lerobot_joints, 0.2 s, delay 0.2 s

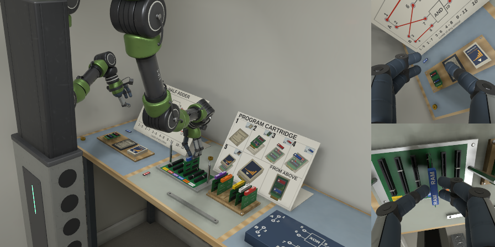R joints -16 15 66 34 -73 99, 533 -47 908, 0 -10 -99, -2 -99 10, 12, tips 0 -14 144, 12 16 147, -12 16 147. L joints 24 -12 120 23 -105 20, 465 328 1073, 65 13 -75, -50 -67 -56, 37, tips 0 28 146, 12 -26 147, -12 -26 147. Torso joints 839. Base. Camera -629 -1091 1754, 66 63 -41, 70 -71 5
{"right_j1.pos": -15.7, "right_j2.pos": 15.1, "right_j3.pos": 66.0, "right_j4.pos": 34.1, "right_j5.pos": -73.0, "right_j6.pos": 98.8, "right_grip.pos": 10, "right_thumb_x.pos": 0.0, "right_thumb_y.pos": -13.9, "right_thumb_z.pos": 143.8, "right_index_x.pos": 11.5, "right_index_y.pos": 15.6, "right_index_z.pos": 146.6, "right_middle_x.pos": -11.5, "right_middle_y.pos": 15.7, "right_middle_z.pos": 146.6, "left_j1.pos": 24.4, "left_j2.pos": -11.5, "left_j3.pos": 120.2, "left_j4.pos": 22.7, "left_j5.pos": -105.5, "left_j6.pos": 19.6, "left_grip.pos": 29, "left_thumb_x.pos": 0.0, "left_thumb_y.pos": 27.6, "left_thumb_z.pos": 145.6, "left_index_x.pos": 11.5, "left_index_y.pos": -26.2, "left_index_z.pos": 146.6, "left_middle_x.pos": -11.5, "left_middle_y.pos": -26.2, "left_middle_z.pos": 146.6, "t1.pos": 839.1, "forward.pos": 0.0, "left.pos": 0.0, "turn_left.pos": 0.0}

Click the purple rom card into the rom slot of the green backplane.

{"right_j1.pos": -15.2, "right_j2.pos": 13.5, "right_j3.pos": 70.2, "right_j4.pos": 34.1, "right_j5.pos": -74.4, "right_j6.pos": 99.3, "right_grip.pos": 13, "right_thumb_x.pos": 0.0, "right_thumb_y.pos": -17.6, "right_thumb_z.pos": 145.2, "right_index_x.pos": 11.5, "right_index_y.pos": 15.9, "right_index_z.pos": 146.6, "right_middle_x.pos": -11.5, "right_middle_y.pos": 16.0, "right_middle_z.pos": 146.6, "left_j1.pos": 24.4, "left_j2.pos": -11.5, "left_j3.pos": 120.2, "left_j4.pos": 22.7, "left_j5.pos": -105.5, "left_j6.pos": 19.5, "left_grip.pos": 29, "left_thumb_x.pos": 0.0, "left_thumb_y.pos": 28.0, "left_thumb_z.pos": 145.1, "left_index_x.pos": 11.5, "left_index_y.pos": -26.2, "left_index_z.pos": 146.2, "left_middle_x.pos": -11.5, "left_middle_y.pos": -26.2, "left_middle_z.pos": 146.2, "t1.pos": 838.9, "forward.pos": -0.2, "left.pos": -0.2, "turn_left.pos": 0.0}
